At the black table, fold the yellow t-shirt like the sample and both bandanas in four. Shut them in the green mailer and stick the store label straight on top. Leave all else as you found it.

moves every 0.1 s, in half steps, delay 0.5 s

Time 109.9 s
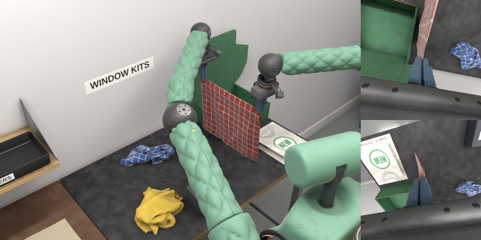C536 R574730575493599507423500436002e703680582 L522730638507599491424500436002e497699519

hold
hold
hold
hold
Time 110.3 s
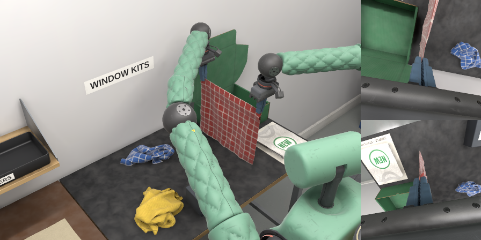C536 R574730575493599507423500436002e703680582 L522730638507599491424500436002e497699519

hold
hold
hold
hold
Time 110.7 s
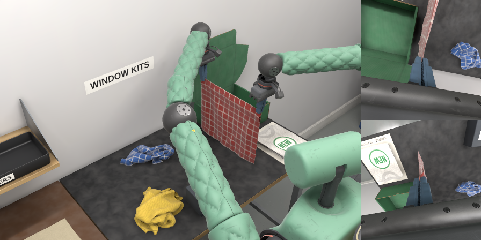C536 R574730575493599507423500436002e703680582 L522730638507599491424500436002e497699519

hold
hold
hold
R501502496 L501502496
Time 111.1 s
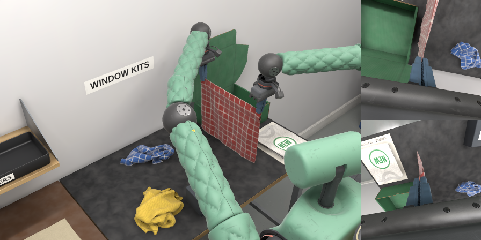C536 R574730575493599507423500436002e703680582 L522730638507599491424500436002e497699519

R501510496 L502510494
R501518498 L502518494
R502522501 L501522496
R503522503 L504522499
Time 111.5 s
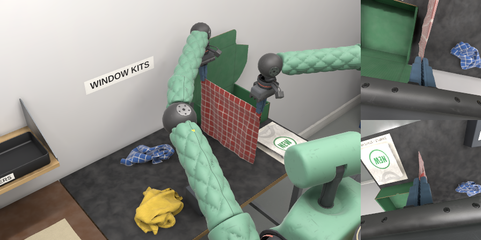C536 R574730575493599507423500436002e703680582 L522730638507599491424500436002e497699519

R508522503e504526514 L508522501
R513520506e508530513 L511520504
R514520509e510528509 L513518506
R511520506e506524508 L511520506
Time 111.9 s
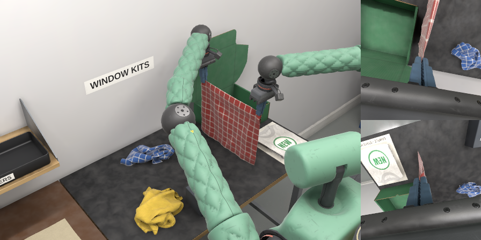C536 R575734575493599507423500436002e703681583 L522734638507599491424500435002e496701518

R504522499 L504522499
R492524491 L492526491e505522510
R482528484 L483530482e489520503
R476532477 L476530477e480522498
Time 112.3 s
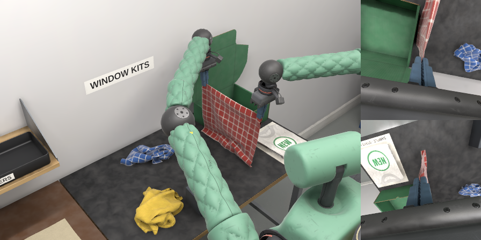C536 R577739577493599507423500436002e706686584 L524739639507599491424500436002e497703520

R477534475 L475532475e476526496
R475534475 L475534475e475526494
R475534475 L475536473
R471538472 L472538470
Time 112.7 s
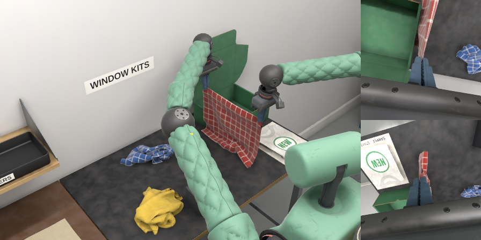C536 R575746576493600507423500436002e704686585 L522746638507599491424500436002e493705519

R468538470 L468538468
R466540468 L465538467
R465542465e441494520 L465540467
R463542465e436498523 L465542467
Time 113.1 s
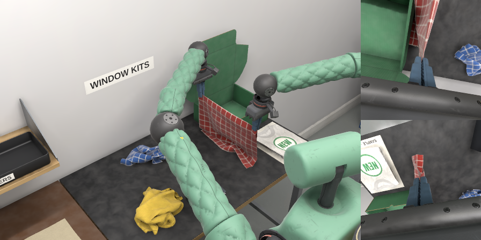C536 R571753572494600507423500436002e697684587 L518753634507599491424500436002e484708515

R463544465e430496521 L461544464
R463542467e429494518 L461542464
R463542465e427498518 L463542465
R461544464e423500517 L464542463
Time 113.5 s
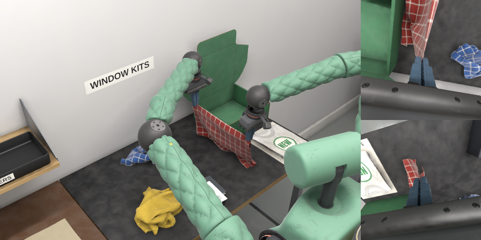C536 R564762566494599508423500436002e687680590 L511762628507599491424500436002e474712510

R463542465e424502515 L463544465e472528482
R463542465e424504515 L463542467
R465540467e424506515 L465540467
R466542468e424510513 L466540468
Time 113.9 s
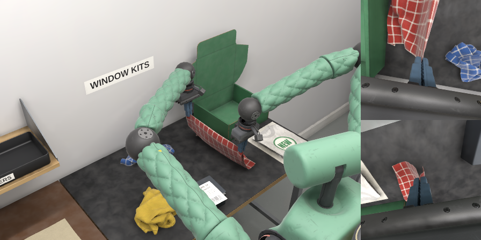C536 R556771559494600508423500436002e672677593 L503771621507599491424500436002e464715503

R468540470e427512512 L466538468
R471538472e430514508 L472538470
R473536474e436516510 L473536474
R476534477e442518508 L478534478
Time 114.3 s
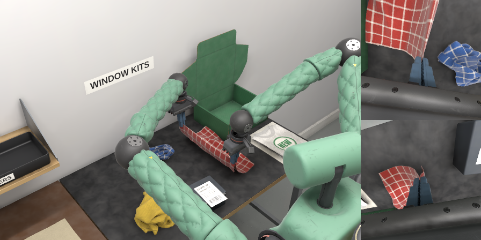C536 R548781553494600508423500436002e657676595 L495781615507599491424500436002e457719497

R480534479e444520509 L477532480
R481530481e451522509 L481530481
R484528484e459534516 L485526482
R489522488e473542518 L488520485
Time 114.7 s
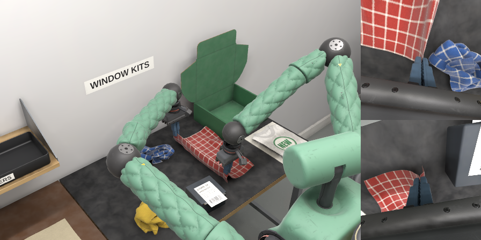C536 R542789547494599508423500436002e644677596 L489790610508599491424500436002e451723492

R493514489e482538517 L492512491
Re489530513 L497506495
hold
R499498497
